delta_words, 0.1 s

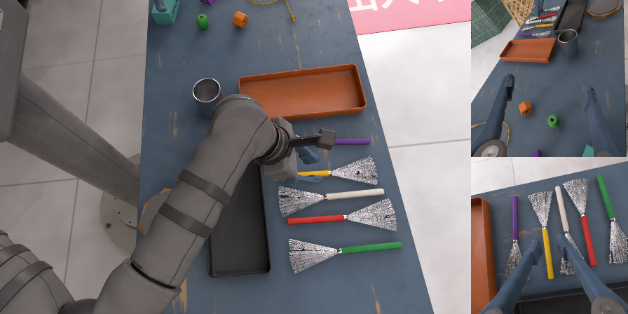R 93 601 205, 51 86 2, 4 0 -100, 28. L -187 520 649, 48 56 -68, -86 44 -25, 124. Camera 1484, -10 93 37, 99 11 0

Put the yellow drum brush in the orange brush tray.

R right 8 down 11 away 12 tipaway 0 L right 0 tipaway 0
